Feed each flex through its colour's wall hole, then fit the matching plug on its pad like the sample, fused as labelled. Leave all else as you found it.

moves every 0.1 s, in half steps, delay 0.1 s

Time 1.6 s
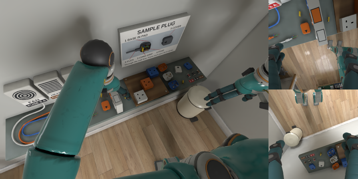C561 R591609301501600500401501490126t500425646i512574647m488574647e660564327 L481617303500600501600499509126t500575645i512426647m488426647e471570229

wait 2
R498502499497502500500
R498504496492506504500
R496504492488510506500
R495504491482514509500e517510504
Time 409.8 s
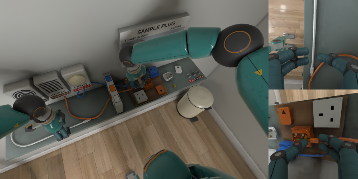C561 R513646338526596513413529460024t500479645i512520646m488519646e558554308 L430649283499600500456500590015t500517630i512484631m488485631e410552222

R501534498
R503534500
hold
hold
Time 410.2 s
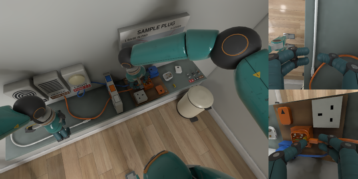C561 R512646338527595514413530461025t500477644i512520646m488519646e557554308 L430650282499600500456500590015t500517630i512484631m488485631e410552223

hold
R503514500
R503498500t500503502
R504482501e513478500
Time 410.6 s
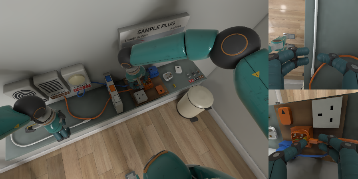C561 R512646338527595513413530460025t500477645i512520646m488519646e557554308 L430650282499600499456500590015t500517630i512484631m488485631e410552223

R509468502t500504501i500496500m500497500
R534462512498500506500t500502499i500499500m500499500
R565470521497500508500t500505498i500496499m500496499
R588486531495500509500t500503499i500497500m500498500e589472519
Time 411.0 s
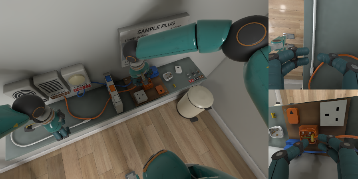C561 R517640340524596512413527460020t500481646i512518646m488518646e562549309 L430649283499600500456500590015t500517630i512484631m488485631e410552222

R597498536495500509500i500499500m500499500e593480517
R598504534495500509500t500503499i500498500m500499500e593488515
R599508532494500508500t500500501m500499501e591496511
R598510534494500508500t500501500m500499500e589502507
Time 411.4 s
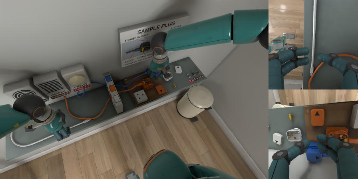C561 R538639347518598509411520459014t500485645i512516646m488516646e583544312 L430649283499600500456500590015t500517630i512484631m488485631e410552222

R598512534497500508500t500502499i500497499m500498499e588508501
R601514534497500508500t500499500i500500501m500499500e585512498
R598512534497500508500e582512493
R599516532494500508500t500498501i500501501e575518493
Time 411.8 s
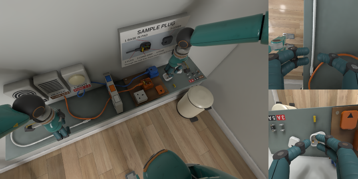C561 R559641355511599506410513458012t500485645i512514646m488515646e602545313 L430649283499600500456500590015t500517630i512484631m488485631e410551222

R597512535497500508500e570516489
R598512534497500508500e566520488
R598514534497500508500e557524489
R598510534497500508500e554524486
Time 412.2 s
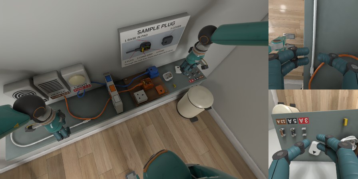C561 R580644362505600503409506458014t500484645i512515647m488515647e618549311 L430649283499600500456500590015t500517630i512484631m488485631e410552222

R596512533497500508500e546526487
R583514527497500508500e535526492
R561508523498498506500e522520495
R534506512
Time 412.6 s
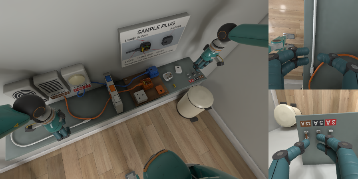C561 R599646369499600500409499458014t500484645i512515647m488515647e628554308 L430649283499600500456500590015t500517630i512484631m488485631e410552222

R512500504500500500500
hold
hold
R499518502
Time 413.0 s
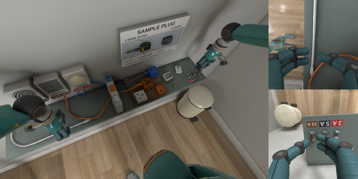C561 R602646370499600500410499457014t500484645i512515647m488515647e629556307 L430649283499600500456500590015t500517630i512484631m488485631e410552222

R498534503
R499536502
R499528502
R502522501
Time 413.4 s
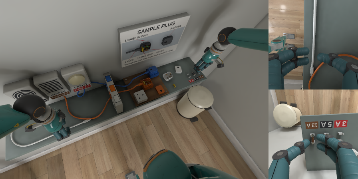C561 R602652370499600500410499457014t500484645i512515647m488515647e628559309 L430649283499600500456500590015t500517630i512484631m488485631e410552222

R500518500
hold
R500504500
Rt500504500i500495500m500496500
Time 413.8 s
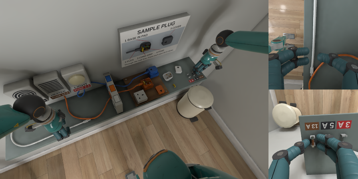C561 R602655370499600500410499457014t500484645i512515647m488515647e627561309 L430649283499600500456500590015t500517630i512484631m488485631e410552222

Ri500494500m500495500
Rt500505500m500495500
Rt500505500m500495500
Rt500505500i500499499m500499500
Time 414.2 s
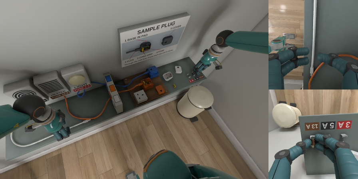C561 R602655370499600500410499457006t500488645i512511647m488511647e627561309 L430649283499600500456500590015t500517630i512484631m488485631e410552222

Rt500501500i500497499m500499500
Rt500503498i500494498m500496498
R500500500t500504497m500494497
Rt500505498i500493498m500494498
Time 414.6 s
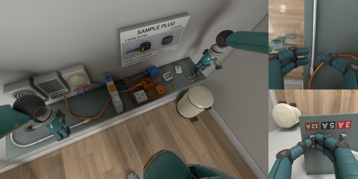C561 R602655370499600500410499457004t500489645i512510647m488510647e628561309 L430649283499600500456500590015t500517630i512484631m488485631e410552222

R500494500t500505498
R502486501
R502474501
R500466500e501478496
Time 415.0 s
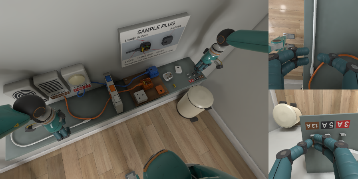C561 R602653370499600500410499457002t500490645i512509647m488509646e628560309 L430649283499600500456500590015t500517630i512484631m488485631e410552222

R498476499
R498492499
hold
hold
R472496491500486500500
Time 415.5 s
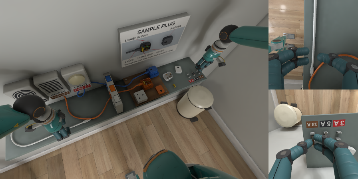C561 R602649370499600500410499457002t500490645i512509647m488509646e628557308 L430649283499600500456500590015t500517630i512484631m488485631e410552222

R445492479500470500500
R433490475500464500500
R436492475500464500500
R436492475500464500500e478486505
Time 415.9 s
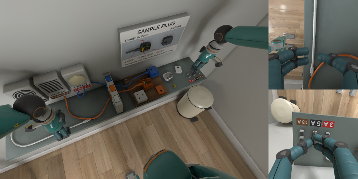C561 R593648367499600500418499442002t500490645i512508647m488509646e627555309 L430649283499600500456500590015t500517630i512484631m488485631e410552222

R436492475499464502500e474486507
R435490476499464502500
R436492475500464500500
R435490476500464500500
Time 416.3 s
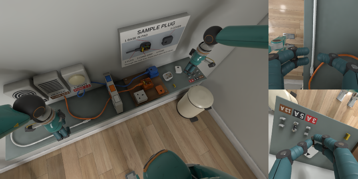C561 R579646361499600499437499422002t500490645i512508647m488509646e622553310 L430649283499600500456500590015t500517630i512484631m488485631e410552222

R434492474499464502500
R436492475499464502500e468492508
R436490475500464500500
R435490476502464501500
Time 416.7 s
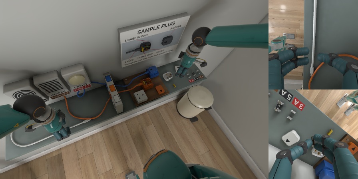C561 R565644355498600499460498408002t500490645i512508647m488509646e616552312 L430649283499600500456500590015t500517630i512484631m488485631e410552222

R436492475500464503500
R436492475499466502500
R437492476500466500500e458496508
R435492476500464500500e454494507
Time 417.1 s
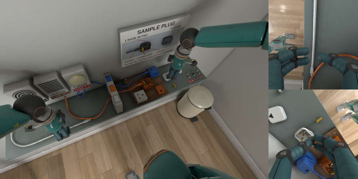C561 R550642350498600499486499401002t500490645i512508647m488509646e608552314 L430649283499600500456500590015t500517630i512484631m488485631e410552222

R433490475500464500500e455498505
R435490476500464500500e456500504
R436490475502464501500e456502504
R439496475499466502500e458504502
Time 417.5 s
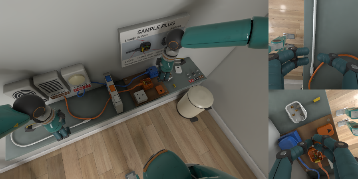C561 R536640345499600499513499401002t500490645i512508647m488509646e598551315 L430649283499600500456500590015t500517630i512484631m488485631e410552222

R443498478499468502500
R461512485500478500500
R479526491500488500500
R491520498
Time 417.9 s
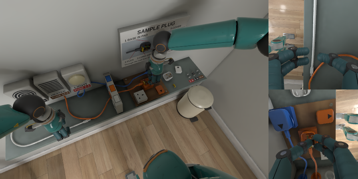C561 R525640340499600498535499406002t500490645i512508647m488509646e590552316 L430649283499600500456500590015t500517630i512484631m488485631e410552222

hold
hold
hold
R501506498
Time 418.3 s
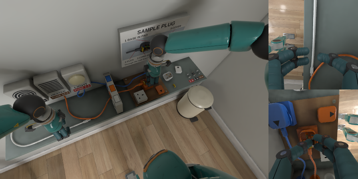C561 R524643340498600498537499407002t500490645i512508647m488509646e589554316 L430649283499600500456500590015t500517630i512484631m488485631e410552222

R500510500502498501500
R500510500
R500508500
hold
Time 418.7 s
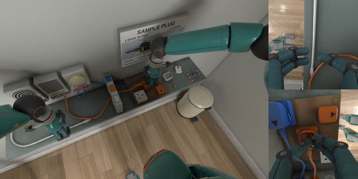C561 R524645339498600499538500407002t500490645i512508647m488509646e589555316 L430649283499600500456500590015t500517630i512484631m488485631e410552222

Rt500503499i500497499m500497499
Rt500501500i500499500m500499500
Rt500499500i500501500m500501500
Rt500497500i500502500m500502500
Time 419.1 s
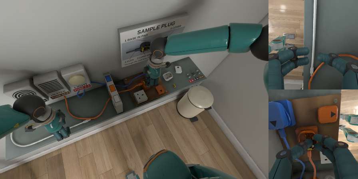C561 R524645339498600499538500407002t500490645i512509647m488509647e589555316 L430649283499600500456500590015t500517630i512484631m488485631e410552222

Rt500496500i500503500m500503500
Ri500503500m500503500
hold
Rt500496501
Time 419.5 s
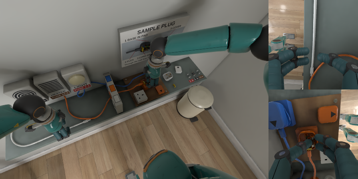C561 R524645339498600499538500407006t500489644i512512647m488512647e589555316 L430649283499600500456500590015t500517630i512484631m488485631e410552222

Rt500493501i500505500m500504500
R500492500503500500500t500484501i500511500m500510500
R502486494506498502500t500490501
R506490489513498506500
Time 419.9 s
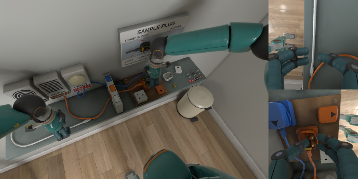C561 R524644339498600501538501407022t500479645i512518647m488518647e589555316 L430649283499600500456500590015t500517630i512484631m488485631e410552222

R507500485521498506500
R508502483522496507500e515468491
R506502482522496507500m500501500
R506502482524496509500
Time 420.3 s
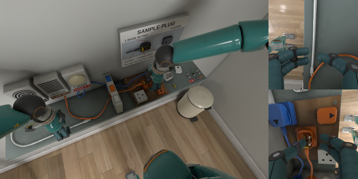C561 R525643337493599515540517410030t500476646i512523647m488522647e593549315 L430649283499600500456500590015t500517630i512484631m488485631e410552222

R506502482521496509500
R504502488512496504500
R502500497504498501500
hold
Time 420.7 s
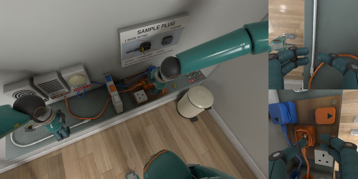C561 R526644334488596527541529414030t500476646i512523647m488523647e595545313 L430649283499600500456500590015t500517630i512484631m488485631e410552222

hold
hold
R500510500
R498522499499502502500
R500526500
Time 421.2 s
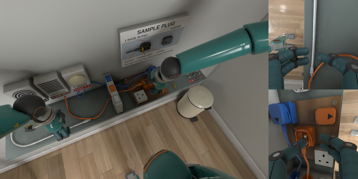C561 R526645334488596527541529414030t500475646i512523647m488523647e594546314 L430649283499600500456500590015t500517630i512484631m488485631e410552222

R500528500
R501536498
R504540498
R505538497t500502501
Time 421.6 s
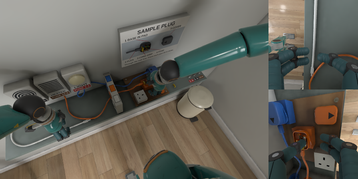C561 R526648335486595528539532414032t500474645i512523647m488523647e594548314 L430649283499600500456500590015t500517630i512484631m488485631e410552223

hold
Rt500503502
hold
R507530495
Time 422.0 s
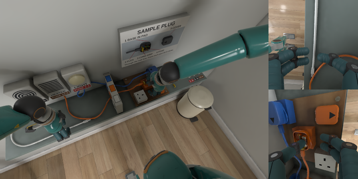C561 R525648335485594530539533414032t500474644i512523647m488523647e594548314 L430650282499600499456500590015t500517630i512484631m488485631e410552223

R507514495t500504503e492500501
R507494495
R505478497
R504466498496502499500t500502500i500504500m500504500
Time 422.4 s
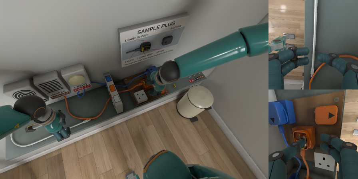C561 R526646334487595528540531413032t500474647i512523647m488523647e594546314 L430650283499600499456500590015t500517630i512484631m488485631e410552222

R506472499496514499500t500493499i500509499m500509500
R508490499493526499500t500491499
R507502501492532501500t500492499
R509504502492534504500t500496499
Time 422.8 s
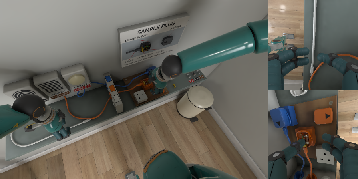C561 R528642334490596525528527408044t500470647i512530646m488530647e595544313 L430649283499600500456500590015t500517630i512484631m488485631e410552222

R509504502492536504500i500501500e496500499
R510504500493536502500
R510504500493534502500
R510506500492534501500
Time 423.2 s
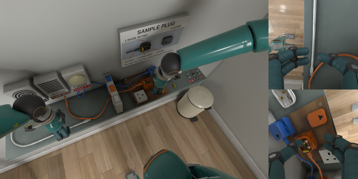C561 R530642334494597522502523403048t500467646i512532646m488532647e595544313 L430649283499600500456500590015t500517630i512484631m488485631e410552222

R510504503493534502500
R510504500493534502500
R512504501493534502500
R510504500493534502500e500500500
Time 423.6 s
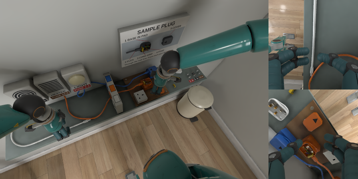C561 R532643334497598519480518404048t500467646i512532646m488532647e596545313 L430649283499600500456500590015t500517630i512484631m488485631e410552222

R510504503493534502500
R510504500492534504500
R510506500490534503500
R512504501492534501500
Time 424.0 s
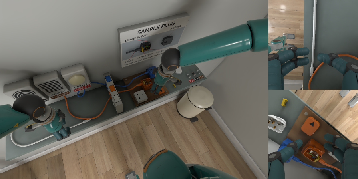C561 R534644334499599514455512411048t500467646i512532646m488532647e596546313 L430649283499600500456500590015t500517630i512484631m488485631e410552222

R512504501493534502500
R512504501493534502500e503498500
R512504501493534502500
R509504502493534502500
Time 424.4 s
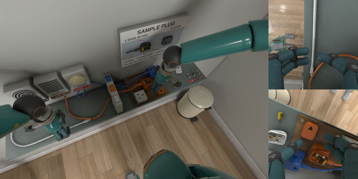C561 R536644335501600508434506425048t500467646i512532646m488532647e598547314 L430649283499600500456500590015t500517630i512484631m488485631e410552222

R512504501493534502500
R512504501493534502500
R510504500493534502500
R509504502493532502500
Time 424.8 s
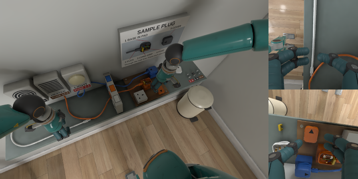C561 R539645335500600503417502444048t500467646i512532646m488532647e599547314 L430649283499600500456500590015t500517630i512484631m488485631e410552222

R506502502496520502500
hold
hold
hold
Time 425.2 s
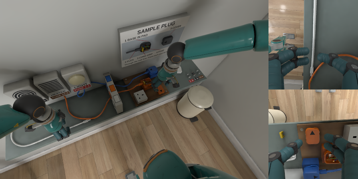C561 R540645335499600500409499458048t500467646i512532646m488532647e601548314 L430649283499600500456500590015t500517630i512484631m488485631e410552222

R501518498500500500500e492504501
R503534500e489512504
R502534501
R500530500
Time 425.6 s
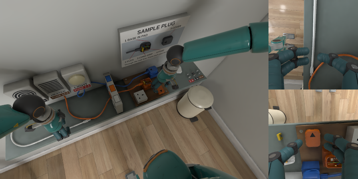C561 R540650335499600499409499458048t500467646i512532646m488532647e600549314 L430649283499600500456500590015t500517630i512484631m488485631e410552222

R500522500
R502518501
hold
R500504500
